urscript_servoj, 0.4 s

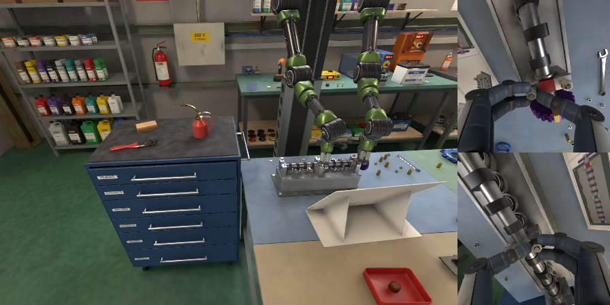R joints -12 28 46 22 -107 34, 533 -81 153, 0 1 -100, 93 -36 0, 7, tips 0 -12 129, 12 14 131, -12 12 131. L joints -15 30 43 -4 -112 -6, 535 105 153, 0 0 -100, -93 36 0, 6, tips 0 12 129, 12 -12 131, -12 -11 131. Torso joints 841. Base. Camera 1371 -577 802, -83 4 -56, 6 100 -2
servoj([-0.2138, 0.4881, 0.8011, 0.3882, -1.8720, 0.5875]) # right
rq_move(240) # right
set_thumb([0.000, -0.012, 0.129]) # right
set_index([0.012, 0.014, 0.131]) # right
set_middle([-0.012, 0.012, 0.131]) # right
servoj([-0.2665, 0.5220, 0.7451, -0.0730, -1.9545, -0.1093]) # left
rq_move(243) # left
set_thumb([0.000, 0.012, 0.129]) # left
set_index([0.012, -0.012, 0.131]) # left
set_middle([-0.012, -0.011, 0.131]) # left
set_torso([0.841])
set_base([0.000, 0.000, 0.0000])

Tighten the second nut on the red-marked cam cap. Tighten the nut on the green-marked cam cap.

servoj([-0.2027, 0.4638, 0.8416, 0.4594, -1.8329, 0.7314]) # right
rq_move(255) # right
set_thumb([0.000, -0.006, 0.125]) # right
set_index([0.012, 0.008, 0.127]) # right
set_middle([-0.012, 0.007, 0.127]) # right
servoj([-0.2811, 0.5119, 0.7615, -0.1626, -1.9452, -0.2585]) # left
rq_move(253) # left
set_thumb([0.000, 0.009, 0.127]) # left
set_index([0.012, -0.010, 0.130]) # left
set_middle([-0.012, -0.009, 0.129]) # left
set_base([0.000, 0.000, 0.0002])
